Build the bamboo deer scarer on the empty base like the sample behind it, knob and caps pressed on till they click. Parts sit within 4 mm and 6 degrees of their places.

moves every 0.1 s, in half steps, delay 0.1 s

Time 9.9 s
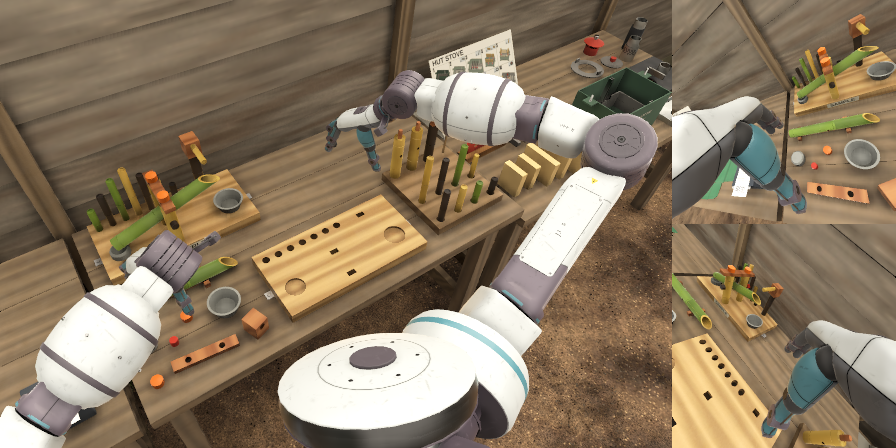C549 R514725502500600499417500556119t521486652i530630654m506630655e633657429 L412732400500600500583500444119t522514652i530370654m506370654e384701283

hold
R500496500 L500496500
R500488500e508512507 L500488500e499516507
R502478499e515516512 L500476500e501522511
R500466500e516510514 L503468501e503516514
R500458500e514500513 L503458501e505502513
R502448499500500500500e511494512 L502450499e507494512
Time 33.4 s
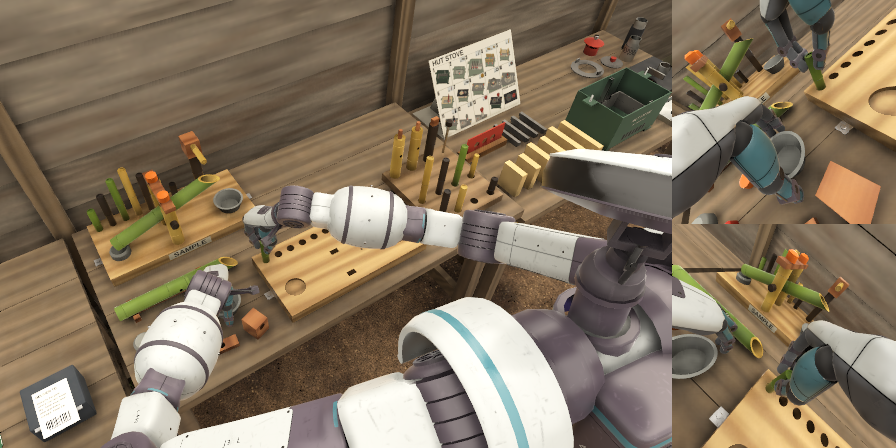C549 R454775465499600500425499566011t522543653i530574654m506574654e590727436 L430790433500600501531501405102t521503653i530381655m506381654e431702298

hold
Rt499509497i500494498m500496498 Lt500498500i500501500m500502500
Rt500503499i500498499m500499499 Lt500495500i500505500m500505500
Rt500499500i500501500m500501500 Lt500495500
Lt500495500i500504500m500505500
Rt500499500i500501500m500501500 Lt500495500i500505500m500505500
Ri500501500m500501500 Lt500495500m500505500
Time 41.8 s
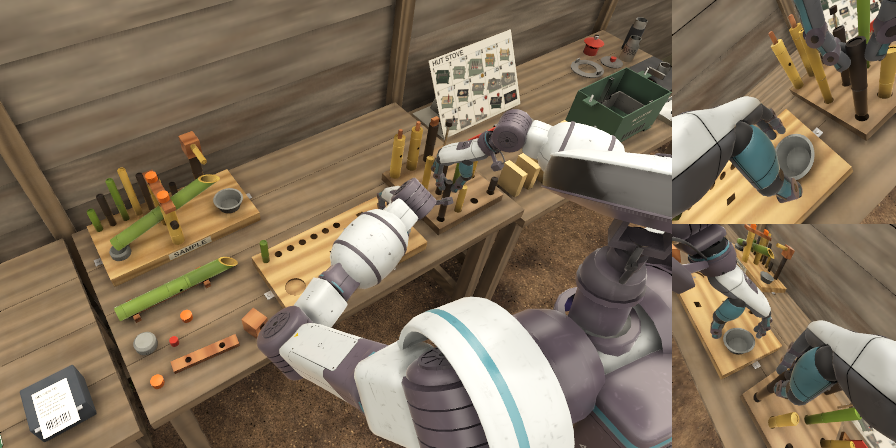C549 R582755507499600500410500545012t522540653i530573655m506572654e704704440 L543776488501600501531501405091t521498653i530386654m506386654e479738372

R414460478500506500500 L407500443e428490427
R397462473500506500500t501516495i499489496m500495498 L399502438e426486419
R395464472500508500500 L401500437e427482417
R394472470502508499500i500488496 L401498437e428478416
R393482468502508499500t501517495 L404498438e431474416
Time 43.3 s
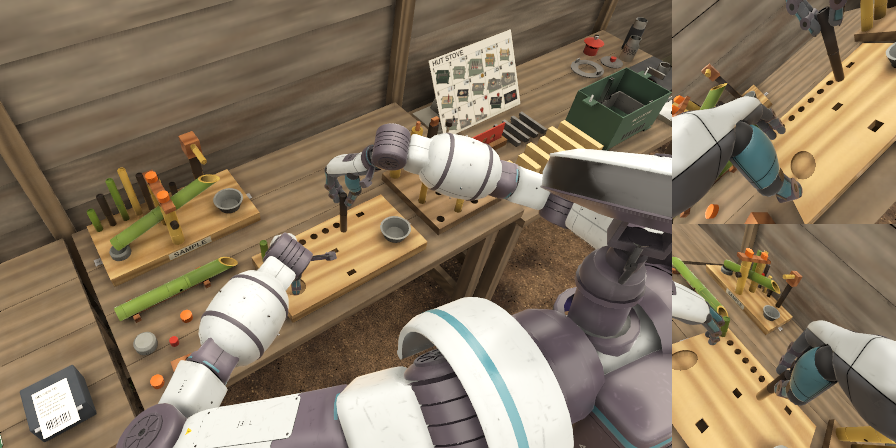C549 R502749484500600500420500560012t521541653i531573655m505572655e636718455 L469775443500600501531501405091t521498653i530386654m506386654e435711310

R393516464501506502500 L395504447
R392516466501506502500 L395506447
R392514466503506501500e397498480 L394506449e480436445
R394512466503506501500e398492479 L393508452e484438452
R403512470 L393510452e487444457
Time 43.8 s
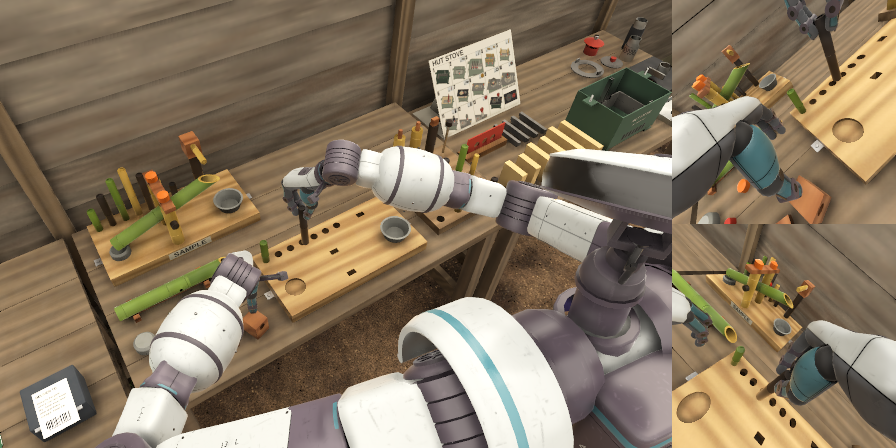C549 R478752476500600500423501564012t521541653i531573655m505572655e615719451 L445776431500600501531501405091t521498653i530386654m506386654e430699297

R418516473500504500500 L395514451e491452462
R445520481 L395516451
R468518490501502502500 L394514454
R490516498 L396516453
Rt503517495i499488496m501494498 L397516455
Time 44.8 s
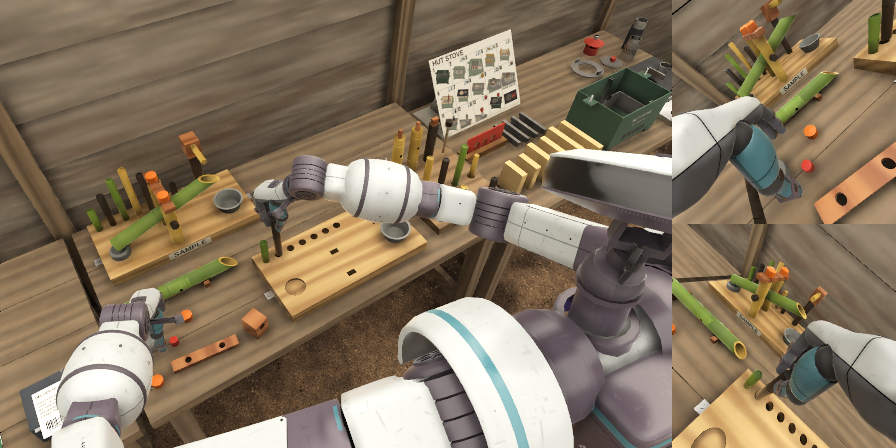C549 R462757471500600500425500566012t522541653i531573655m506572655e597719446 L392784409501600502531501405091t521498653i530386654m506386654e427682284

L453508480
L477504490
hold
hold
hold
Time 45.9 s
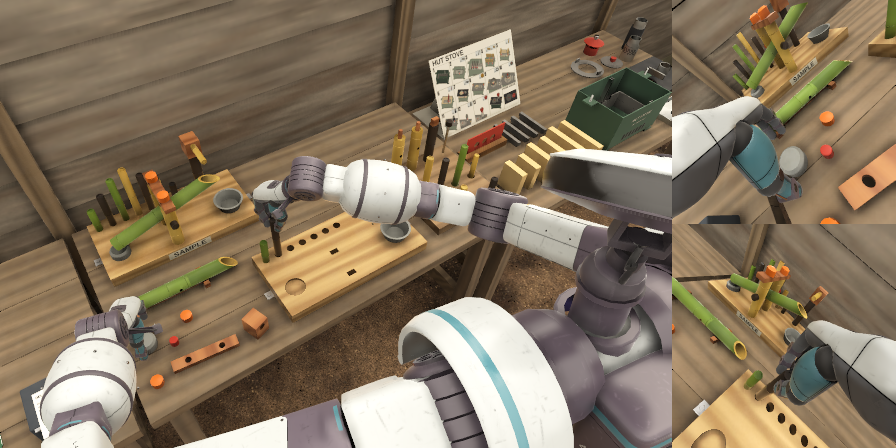C549 R461759471500600500425500566012t522541653i531573655m506572655e597719445 L384785405500600502531501405091t521498653i530386654m506386654e427682284

hold
hold
R500502500
hold
hold
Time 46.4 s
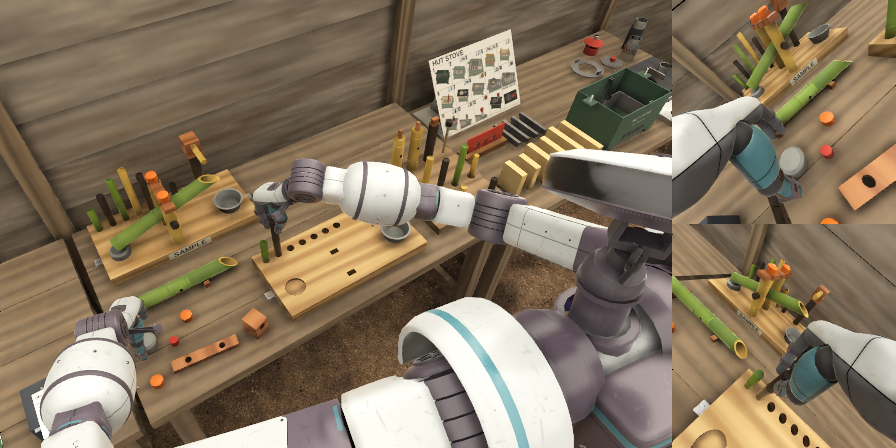C549 R461760471500600500425500566012t522541653i531573655m506572655e597720445 L384785405500600502531501405091t521498653i530386654m506386654e427682284

R500510500
R500522500
R502528499
R500524500
hold
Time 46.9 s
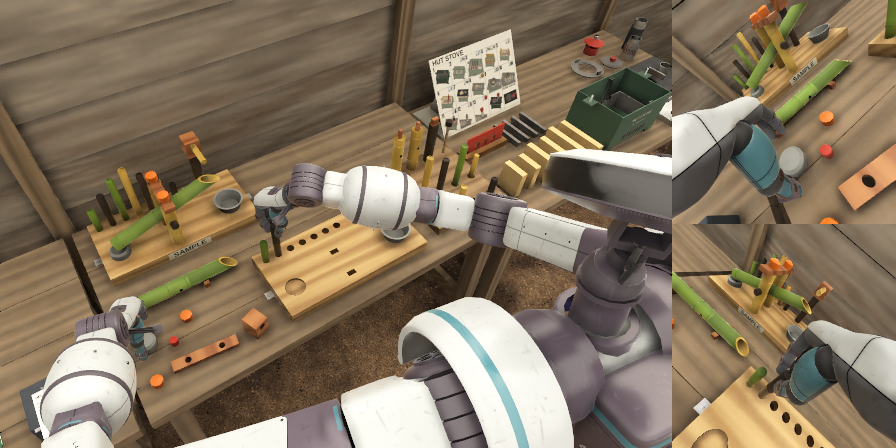C549 R461764471500600500425500566012t522540653i531573655m506572655e597721444 L384785405500600502531501405091t521498653i530386654m506386654e427682284

R500506500
hold
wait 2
L500516500t500495500i500504500m500504500
L503532501498502501500t500493500i500508500m500507500
L503542501i500506500m500505500
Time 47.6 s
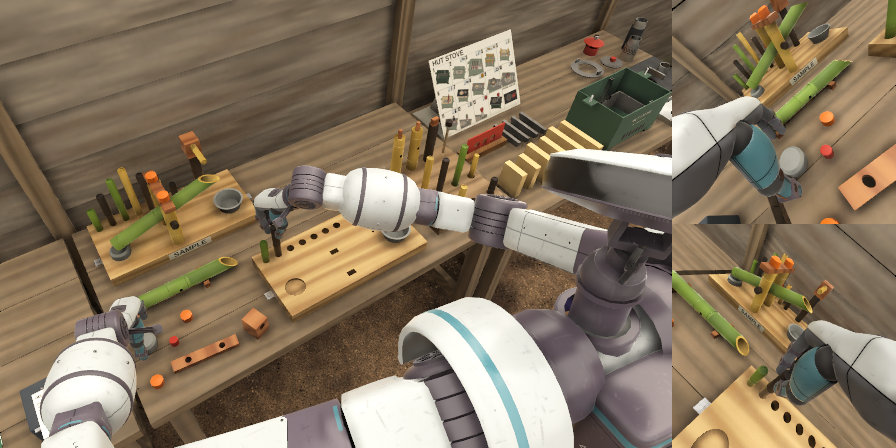C549 R461765471500600500425500566012t522540653i531573655m506572655e597722443 L384787405500600502531501405087t521496653i530388654m506388654e427684285

L500536500t500494500i500506500m500505500
L500522500t500499500i500501500m500501500
Lt500495500i500503500m500502500
Lt500499500
Lt500498500
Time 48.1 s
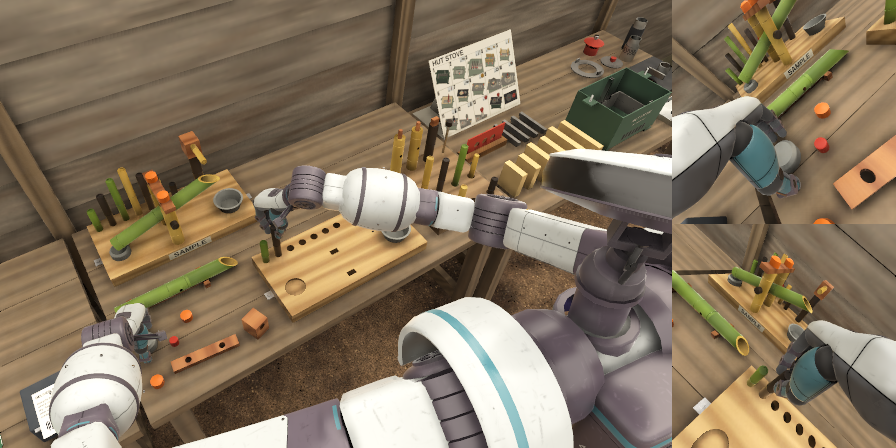C549 R461765471500600500425500566012t522540653i531573655m506572655e597722443 L384793405500600501530501405075t521490653i530395654m506393654e428687286

Lt500493500i500505500m500503500
Lt500499500i500501500m500501500
Lm500502500
hold
hold
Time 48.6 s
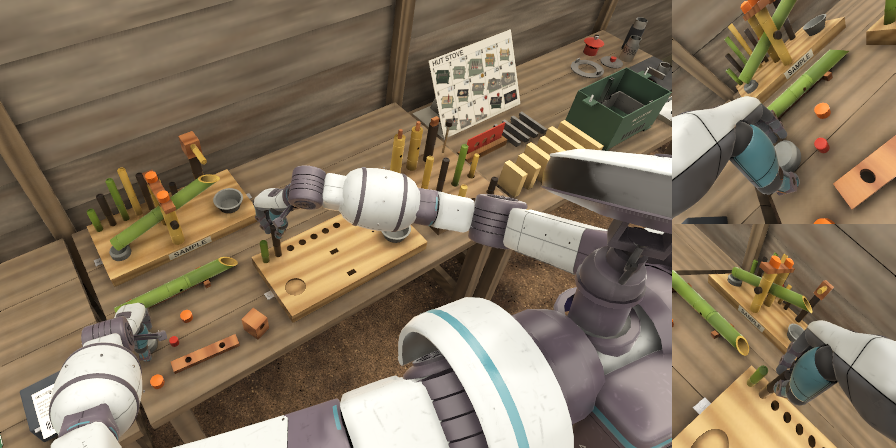C549 R461765471500600500425500566012t522540653i531573655m506572655e597722443 L384793405500600501530501405069t521487653i530397654m506396654e428687286

Rt501508498i499493498m500497499 Lt500496500i500504500m500503500
Rt500499500i500499500m500499500 Lt500495500i500505500m500505500
Ri500501500m500501500 Lt500495500i500505500m500505500
Lt500496500i500505500m500505500
Rt500500499i500501500m500502500 Lt500496500i500505500m500505500
Rt500499500i500501500m500502500 Li500505500m500505500
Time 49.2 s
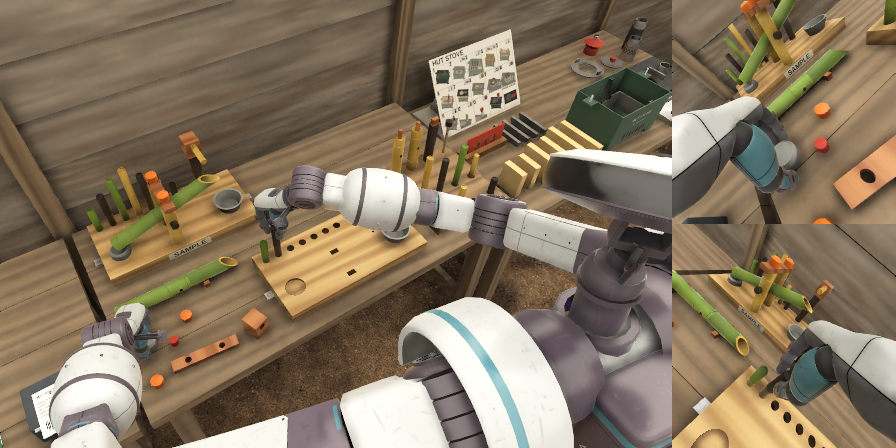C549 R461765471500600500425500566015t522538654i531574655m506573655e597722443 L384793405500600501530501405057t521481653i530404655m506402654e428687286

Rt500496500i500505500m500506500 Lt500497500i500505500m500505500
Rt500492500i500511499m500509500 Lt500496500i500505500m500505500
Rt500491499i499511499m500511499 Li500499500m500505500
Rt500490500i499511500m500511500 Lt500500501i500501500m500500499
Rt500490500i500510500m500511500 Lt501490499i500507499m500502499
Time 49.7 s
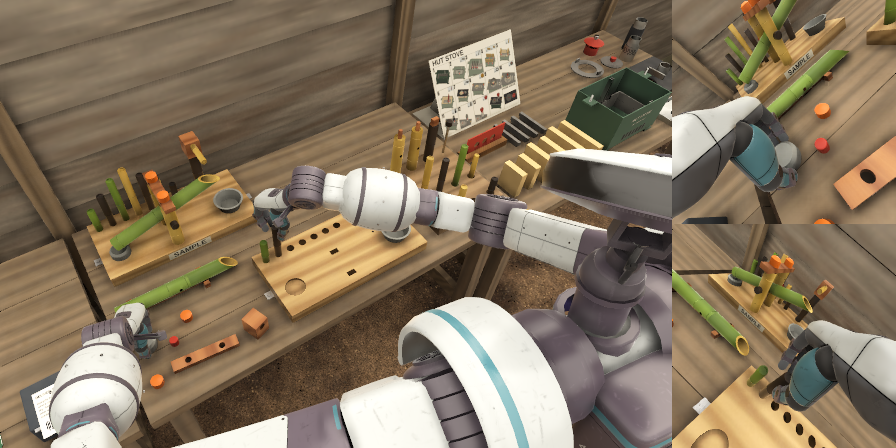C549 R461765471500600500425500566034t522530653i530585654m506584654e597722443 L384793405500600501530501405050t521479653i530408655m506409655e428687286

Rt500493500i500507500 Lt501480496i500513497m500506498
Rt500497500 Lt502474494i499517496m500509498
hold
Lt502474495i499518497m501510498
hold
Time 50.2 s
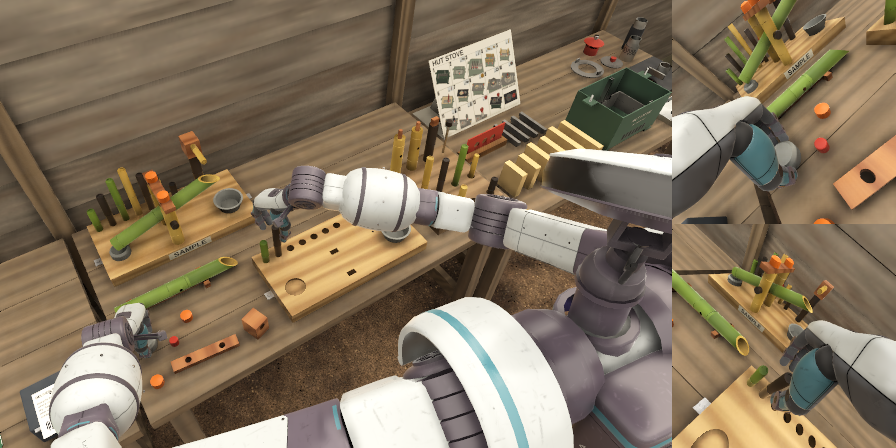C549 R461765471500600500425500566051t521522653i530593655m506593655e597722443 L384793405500600501530501405046t522476653i530410654m505409654e428687286

R500490500 L500494500
R500470500 L500484500
R500456500 L504470503
R500456500 L510460506
R511466508e506484515 L530460518
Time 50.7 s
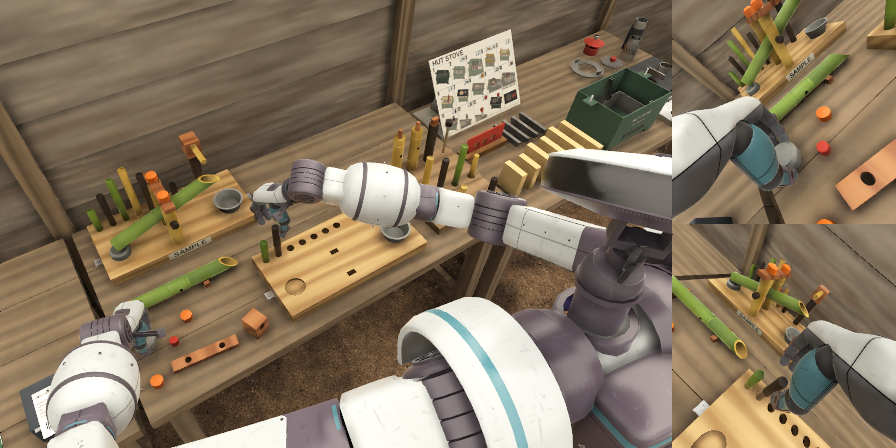C549 R461758471500600500425500566051t521522653i530593655m506593655e596719445 L385788405500600501530501405046t522477653i530410655m506409654e427684285

R523470522e520484521 L555462536
R545474542e541486526 L580466548
R564480561e558492528 L594474554e497502511
R581486577e572494530 L600480553
R588486580e576492528 L605488553
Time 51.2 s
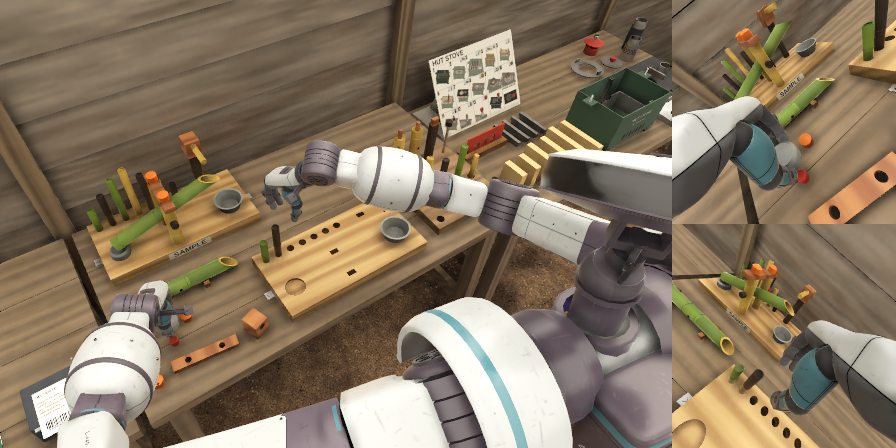C549 R471753480500600500425500566051t522522653i530593655m506593655e604717449 L401781415500600501531501405046t522477653i530410655m506409654e427683285

R588480580e576488528 L602486552
R585480580e574484524 L599488552
R585486580e570486522 L601492551
R586482581e569484520 L602488552
R589484582e567484516 L601490551
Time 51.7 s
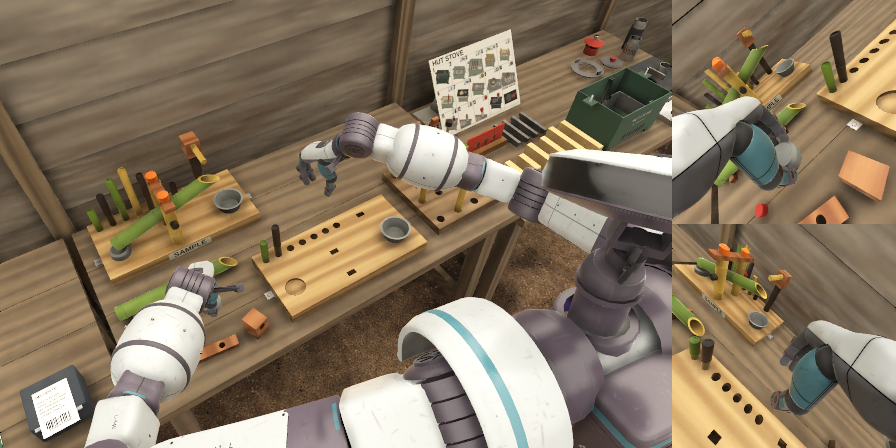C549 R495748503500600500424500566051t522522653i530593655m506593655e626713457 L430778429500600501531501405046t522477653i530410655m506409654e428693293

R589486582e564484514 L602494548
R586482581e561480513 L606496546
R586484581e558478512 L609500540
R585484580 L609506535
R586482581 L608506534
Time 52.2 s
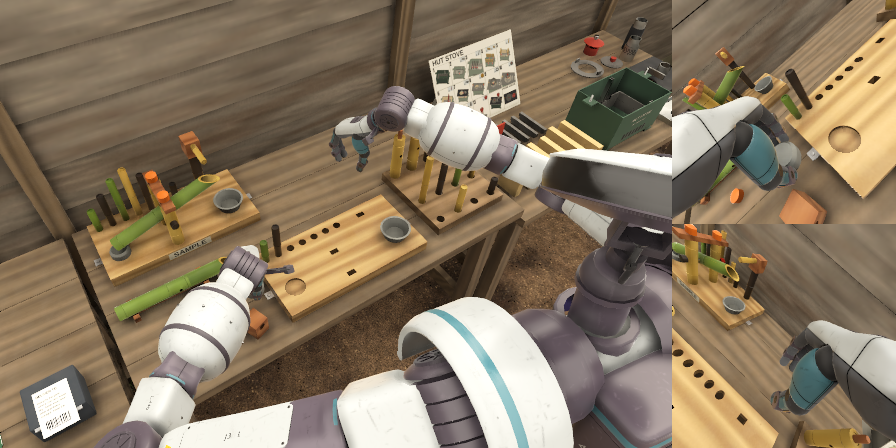C549 R517744523500600500425500566051t522522653i530593655m506593655e641708460 L456778439500600501531501405046t522477653i530410655m506409654e432706304

R585484580 L603508529
R588488580 L592510524
R586486581 L568514518
R586484581e536472508 L544520511e515524524
R580484575 L522520504
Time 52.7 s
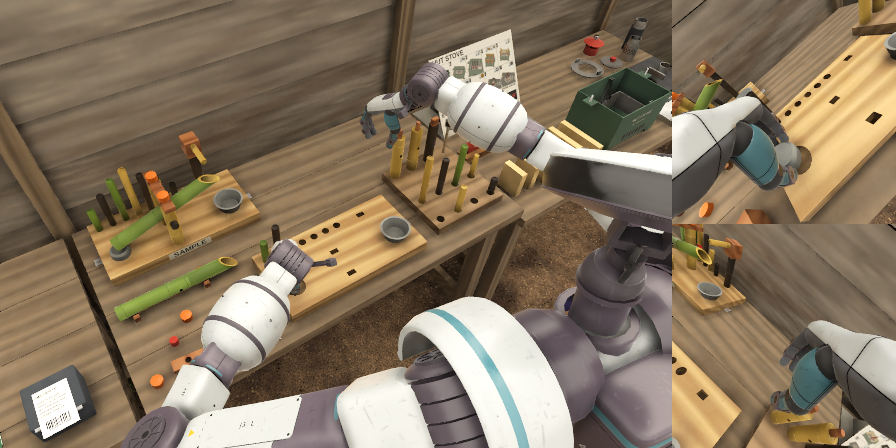C549 R537741541500600500424500566051t522522653i530593655m506593655e650705461 L475780445500600501531501405046t522477653i530410655m506409654e437716313

R572482568
R557492552 L500502500t501474494
R537508532 L500500500
R517524516
R505538506
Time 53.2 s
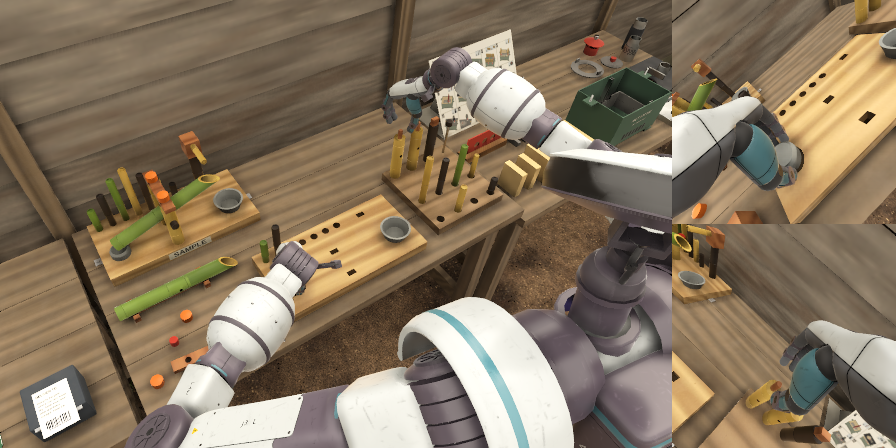C549 R551740555500600500424500566051t522522653i530593655m506593655e655700462 L477783445500600501530500405046t521477653i530410655m506409654e438718314

R500548500
R499558498
R500560500
R500552500
R500536500
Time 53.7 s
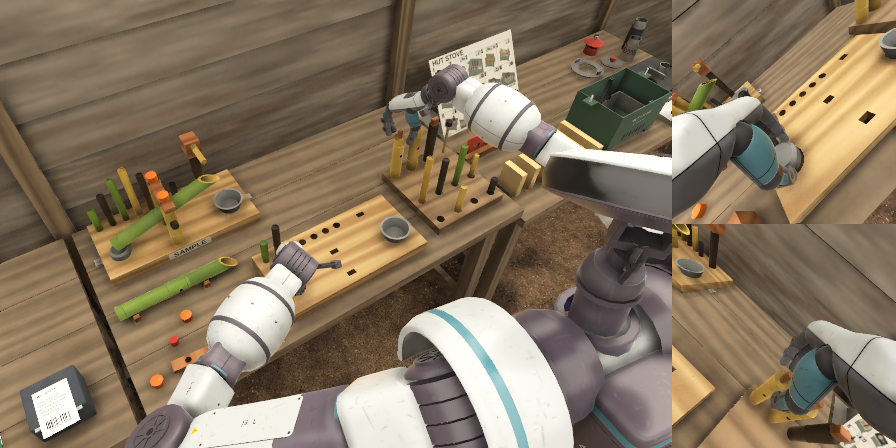C549 R551753555500600500425500566051t522522653i530593655m506593655e654705460 L477783445500600501530500405046t521477653i530410655m506409654e438718314

R500518500
hold
hold
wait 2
L503504501
L504508500
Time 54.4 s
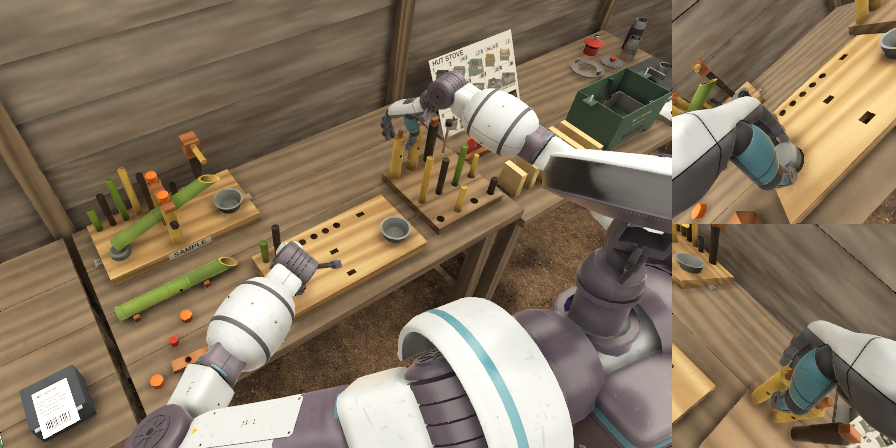C549 R551756555500600500425500566051t522522653i530593655m506593655e653707460 L477783445500600501530500405046t521477653i530410655m506409654e438718314

L504516500
L500520500
L500516500
hold
hold
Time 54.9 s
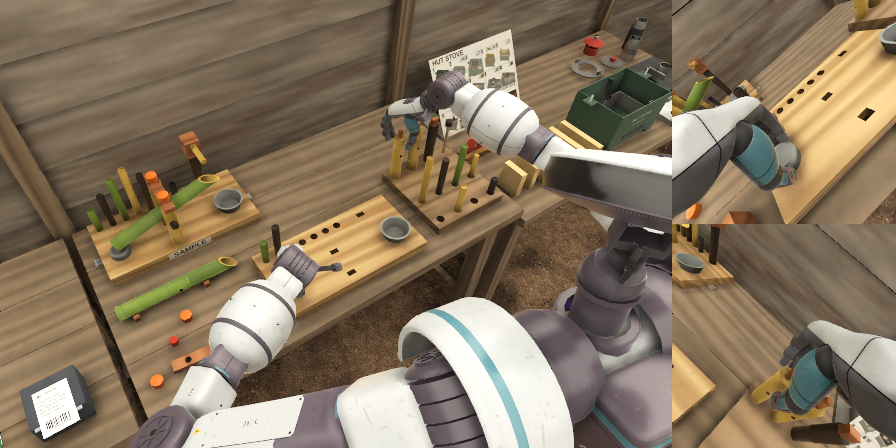C549 R551756555500600500425500566051t522522653i530593655m506593655e653707460 L477786445500600501530500405046t520476653i530410655m506409655e439719314

hold
Rt500505500i500496500m500496500 L500502500t501487498i500509498m500505499
Rt500506500i500495500m500494500 Lt501500500i500501500m500501500
Rt500506500i500495500 Lt500501500i500499500m500499500
Rt500504500i500495500m500494500
Rt500504500i500495500m500494500 Lt500500499i500499500m500499500
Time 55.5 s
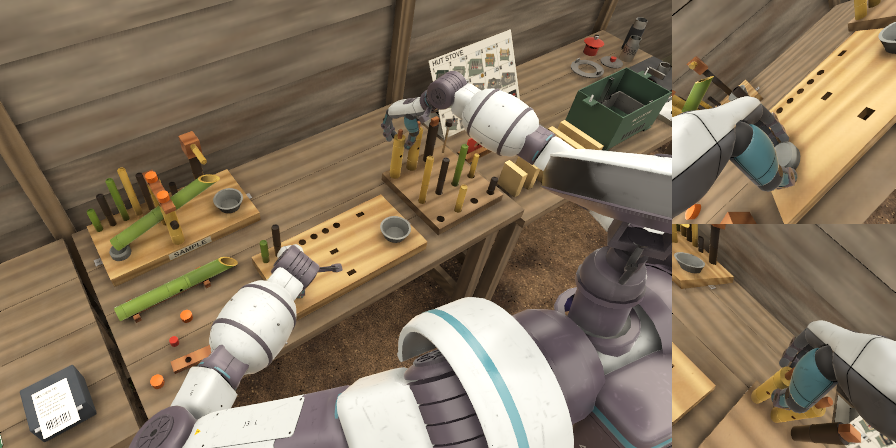C549 R551756555500600500425500566041t522528653i530589655m506588655e653707460 L478786445500600501530501405049t521479653i530409655m506408655e439719314

Rt500504500i500495500m500494500 Lt500501500i500499500m500499500
Rt500504500i500495500m500494500 Lt500504500i500495500m500495500
Rt500504500i500495500m500494500 Lt501507500i499491499m500491499
Rt499499500i500495500m500500499 Lt501504500i499493499m500493499
Rt500506498i500497499m500498498 Li500497500m500498500
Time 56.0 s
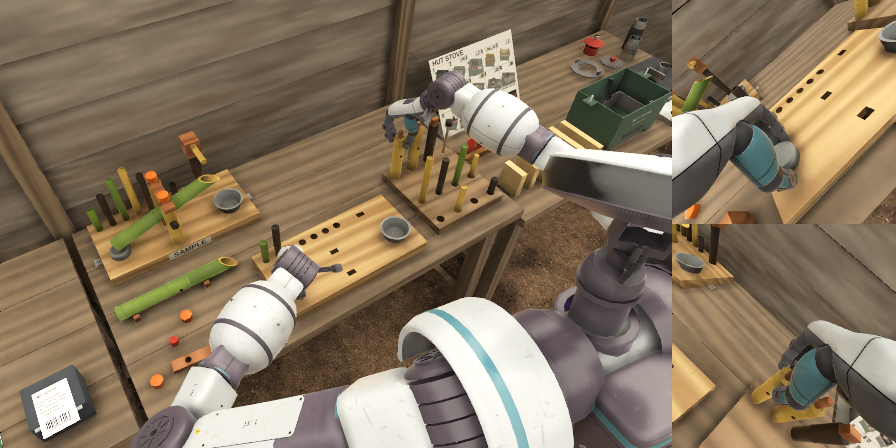C549 R551756555500600500425500566030t522531654i530582655m506581655e653707460 L478787445500600501530500405058t521482653i530404655m505403655e439719314

Rt501517496i500492498m500495498 Lt500499500
Rt502525493i500488496m500492497
R500488500t502519496i500490497m500493498 L500490500i500501500
R500470500i499489497m501492498e506482508 L500474500
R500454500 L500464500
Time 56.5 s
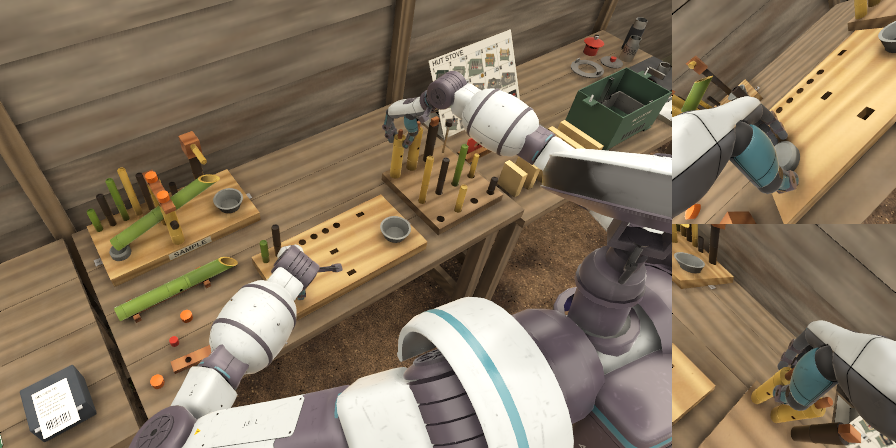C549 R551755555500600500425500566027t522533653i531581655m505580654e654706460 L478785445500600501530500405062t521483653i530401655m505401655e439719314

R500454500t502519495i499488496 L497464499
R495464491t502522494i499486496m501491497 L486474494499498498500
R488468481t502524493i499485495 L465480489500496500500
R475474461t503526492i499484495m500490496 L438488481500494500500
R458484434 L415494472500490500500e477458460
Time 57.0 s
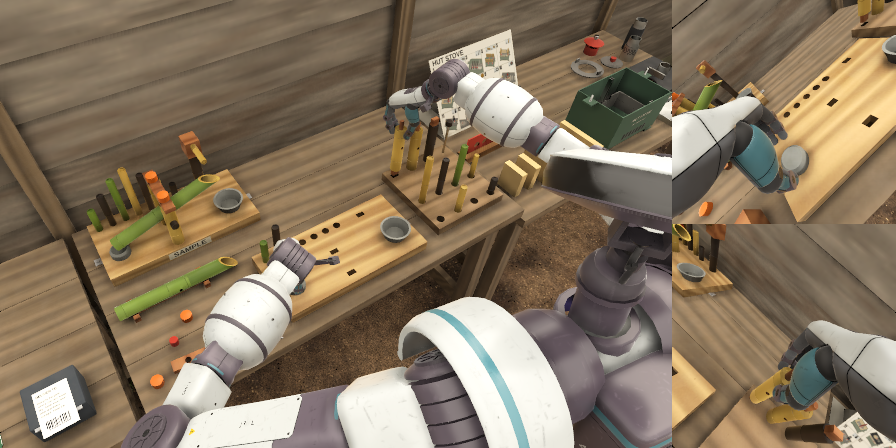C549 R551746554500600500425500566027t522533653i530580654m506580655e655703461 L475778444500600501532501405062t521483653i530401655m505401655e437715313

R447492413 L397498473500488500500
R442492402 L390498479502488499500
R441490400 L386498485502488499500
R439494401e492514493 L386502490500488500500
R439498401e486514494 L385502493500488500500
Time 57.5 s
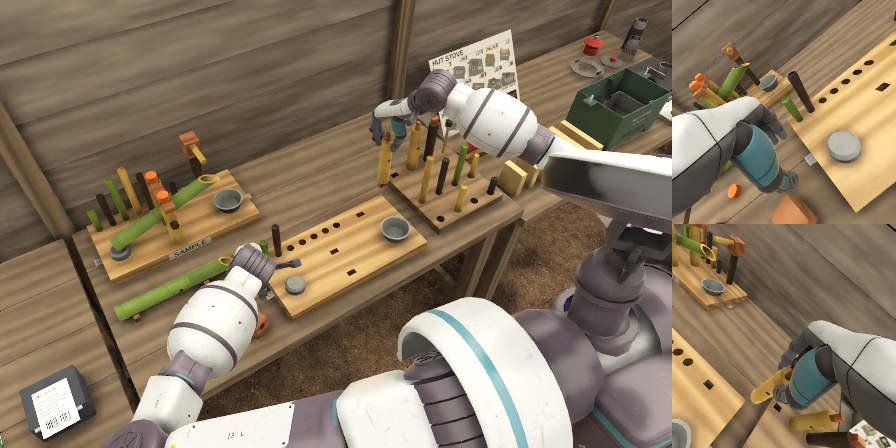C549 R538743533500600501425499566026t522534653i530580654m505580655e656707459 L450777439501600501540501408062t521483653i530401655m505401655e432706303

R438500399e481516494 L385502493500490500500
R440502398 L384502491500490500500
R440500398 L385502493501490502500
R440498398 L385500493501492502500
R440502398 L385502493501492502500e493484504
